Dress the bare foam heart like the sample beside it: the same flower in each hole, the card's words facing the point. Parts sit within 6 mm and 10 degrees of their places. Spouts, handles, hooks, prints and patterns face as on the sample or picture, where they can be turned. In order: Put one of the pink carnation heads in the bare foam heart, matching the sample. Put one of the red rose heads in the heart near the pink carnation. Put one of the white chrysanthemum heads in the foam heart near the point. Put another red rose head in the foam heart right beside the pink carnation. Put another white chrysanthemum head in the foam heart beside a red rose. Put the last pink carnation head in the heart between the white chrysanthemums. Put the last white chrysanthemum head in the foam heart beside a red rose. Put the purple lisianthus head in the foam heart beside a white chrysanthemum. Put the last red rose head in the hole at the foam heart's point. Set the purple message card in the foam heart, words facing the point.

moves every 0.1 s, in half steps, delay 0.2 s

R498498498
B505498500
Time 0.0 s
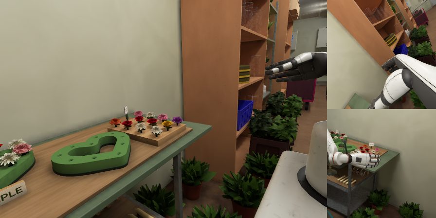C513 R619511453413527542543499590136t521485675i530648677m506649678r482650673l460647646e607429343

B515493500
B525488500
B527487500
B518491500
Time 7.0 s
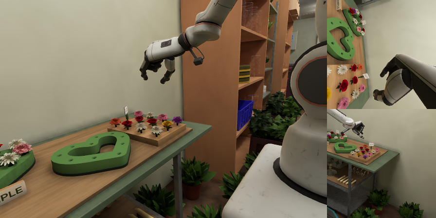C513 R489512449473572564404475488032t522530676i521604678m509562605r486557594l470556585e571420333

R454498501500464490500
R456500501500464488500
R458500501500466486500
R458498499502468486500
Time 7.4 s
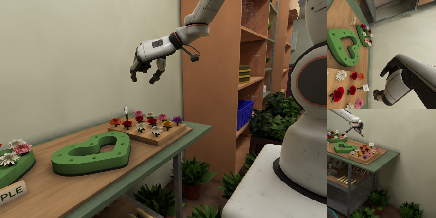C513 R478512448463575554409483462032t522530676i521604678m509562605r486557594l470556585e566422345

R456496499502468486500
R460498497502470486500
R468500497504476486500
R478498497504482490500
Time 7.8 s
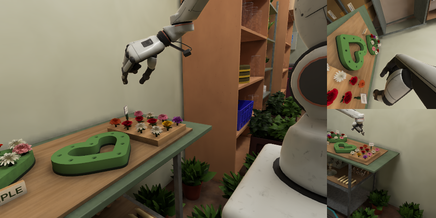C513 R468513447460579546420494440032t522530676i521604678m509562605r486557594l470556585e560426355

R488496498502490496500
hold
R502498498500500500500
R502498500
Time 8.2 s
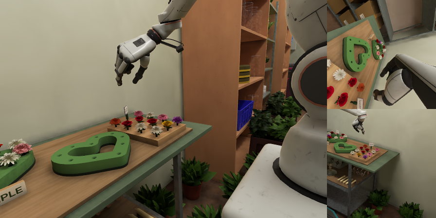C513 R464513447460581543427500431032t522530676i521604678m509562605r486557594l470556585e557427358

hold
hold
hold
hold
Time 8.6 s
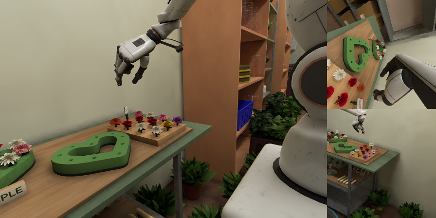C513 R464513447460581543427500432032t522530676i521604678m509562605r486557594l470556585e557427358

hold
R502496498
R504496496
hold
R502498498
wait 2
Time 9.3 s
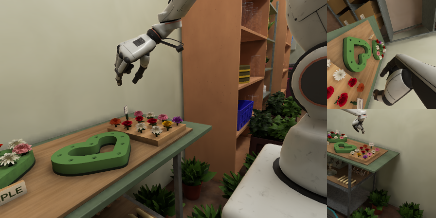C513 R464513446460581543427500432032t522530676i521604678m509562605r486557594l470556585e557427357

R516512506500506500500
R538532519498516500500
R553548529496526500500
R559552533496532498500
R557550531498536498500
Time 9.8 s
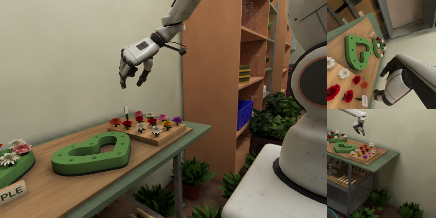C513 R471519451465582546420499440032t522530676i521604678m509562605r486557594l470556585e559427358

R555548529498538498500
R553546527498538498500
R551544529498538498500
R553548531498538496500
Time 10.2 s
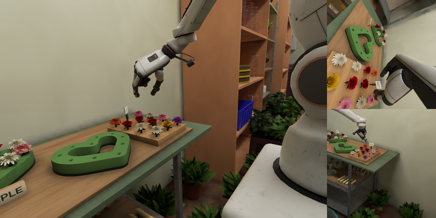C513 R483530458479584551407499464032t522530676i521604678m509562605r486557594l470556585e561426357

R555554531496536496500
R549550527498530498500
R539542523500522498500
R526528513500512498500
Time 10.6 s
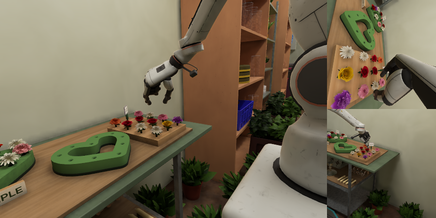C513 R495542465494585552401499490032t522530676i521604678m509562605r486557594l470556585e562427359

R510510506
R502500500502502500500
hold
hold
